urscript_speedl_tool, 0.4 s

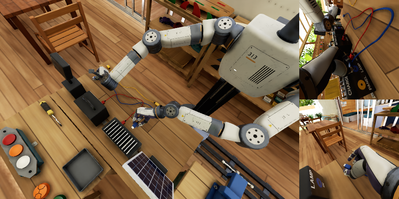R -294 735 567, -69 70 15, 14 -7 99, 18, tips 15 24 124, 15 70 125, 7 43 74, -10 40 66, -21 39 60. L -5 702 234, -48 70 -53, 74 0 -67, 4, tips 15 -35 124, 15 -62 125, 6 -45 63, -11 -42 56, -22 -42 51. Base. Camera 791, 8 87 48, 100 -9 0

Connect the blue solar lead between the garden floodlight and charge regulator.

speedl(in_tool([0.000, 0.000, 0.000, 0.00, 0.00, 0.00]), a=5) # right
rq_move(207) # right
set_thumb([0.000, 0.000, 0.000]) # right
set_index([0.000, 0.000, 0.000]) # right
set_middle([0.000, 0.000, 0.000]) # right
set_ring([0.000, 0.000, 0.000]) # right
set_little([0.000, 0.000, 0.000]) # right
speedl(in_tool([-0.007, -0.001, 0.007, 0.00, 0.00, 0.00]), a=5) # left
rq_move(255) # left
set_thumb([0.000, 0.000, 0.000]) # left
set_index([0.000, 0.000, 0.000]) # left
set_middle([0.000, 0.000, 0.000]) # left
set_ring([0.000, 0.000, 0.000]) # left
set_little([0.000, 0.000, 0.000]) # left
set_base([0.000, 0.000, 0.000])
